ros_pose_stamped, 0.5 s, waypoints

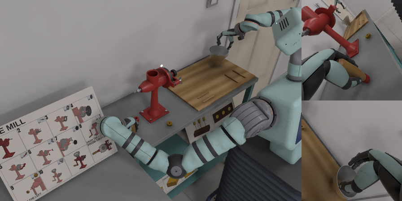R 542 -206 1002, 10 -1 -100, 98 16 9, 44, tips 12 11 104, 20 68 105, 5 67 105. L 453 473 867, 7 -19 -98, -38 90 -21, 18, tips 12 -22 104, 21 -53 106, 4 -53 105. Base. Camera -228 931 1779, 58 -47 -67, -63 -77 0
right_pose: {position: {x: 0.5420, y: -0.2061, z: 1.0019}, orientation: {x: 0.646, y: 0.762, z: 0.029, w: 0.039}}
right_gripper: {position: 0.0438}
right_thumb: {thumb_x: 0.0124, thumb_y: 0.0113, thumb_z: 0.1043}
right_index: {index_x: 0.0195, index_y: 0.0679, index_z: 0.1049}
right_middle: {middle_x: 0.0055, middle_y: 0.0675, middle_z: 0.1050}
left_pose: {position: {x: 0.4532, y: 0.4725, z: 0.8674}, orientation: {x: -0.194, y: 0.975, z: -0.103, w: 0.017}}
left_gripper: {position: 0.0178}
left_thumb: {thumb_x: 0.0121, thumb_y: -0.0225, thumb_z: 0.1040}
left_index: {index_x: 0.0209, index_y: -0.0533, index_z: 0.1057}
left_middle: {middle_x: 0.0045, middle_y: -0.0526, middle_z: 0.1051}
base: {forward: 0.0000, left: 0.0000, turn_left: 0.000}

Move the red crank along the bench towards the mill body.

right_pose: {position: {x: 0.5418, y: -0.2070, z: 1.0019}, orientation: {x: 0.646, y: 0.762, z: 0.029, w: 0.039}}
right_middle: {middle_x: 0.0055, middle_y: 0.0680, middle_z: 0.1049}
left_pose: {position: {x: 0.4535, y: 0.4732, z: 0.8648}, orientation: {x: -0.200, y: 0.974, z: -0.103, w: 0.018}}
left_gripper: {position: 0.0029}
left_thumb: {thumb_x: 0.0131, thumb_y: -0.0285, thumb_z: 0.1030}
left_index: {index_x: 0.0199, index_y: -0.0493, index_z: 0.1047}
left_middle: {middle_x: 0.0045, middle_y: -0.0506, middle_z: 0.1041}
base: {forward: 0.0000, left: -0.0003, turn_left: 0.000}
